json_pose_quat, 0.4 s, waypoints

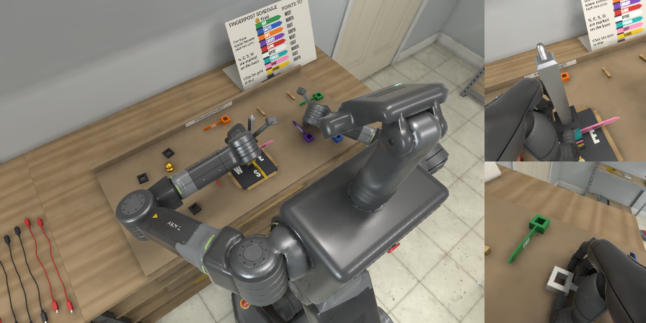R 431 -393 16, 36 -2 -93, -6 -100 0, 25, tips 17 19 106, 16 74 108, 6 44 74, -10 40 66, -22 39 59. L 400 -47 165, -1 -44 -90, -100 0 1, 18, tips 18 -24 106, 17 -69 108, 6 -45 63, -10 -43 56, -22 -42 51. Base. Camera -76 328 1004, 43 -31 -85, -57 -82 1
{"right": {"position": [0.431, -0.393, 0.016], "rotation": [0.006, 0.983, -0.032, 0.182], "gripper": 0.025, "thumb": [0.017, 0.019, 0.106], "index": [0.016, 0.074, 0.108], "middle": [0.006, 0.044, 0.074], "ring": [-0.010, 0.040, 0.066], "little": [-0.022, 0.039, 0.059]}, "left": {"position": [0.400, -0.047, 0.165], "rotation": [0.162, 0.688, -0.690, 0.156], "gripper": 0.018, "thumb": [0.018, -0.024, 0.106], "index": [0.017, -0.069, 0.108], "middle": [0.006, -0.045, 0.063], "ring": [-0.010, -0.043, 0.056], "little": [-0.022, -0.042, 0.051]}, "base": [0.000, 0.000, 0.000]}

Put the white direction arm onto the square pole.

{"right": {"position": [0.431, -0.393, 0.014], "gripper": 0.026, "thumb": [0.017, 0.019, 0.107], "middle": [0.005, 0.044, 0.075], "little": [-0.022, 0.040, 0.058]}, "left": {"position": [0.400, -0.046, 0.127], "rotation": [0.157, 0.689, -0.690, 0.156], "gripper": 0.003, "thumb": [0.017, -0.026, 0.105], "index": [0.017, -0.063, 0.106], "middle": [0.006, -0.044, 0.063], "ring": [-0.011, -0.043, 0.056], "little": [-0.021, -0.042, 0.051]}, "base": [0.000, 0.001, 0.000]}
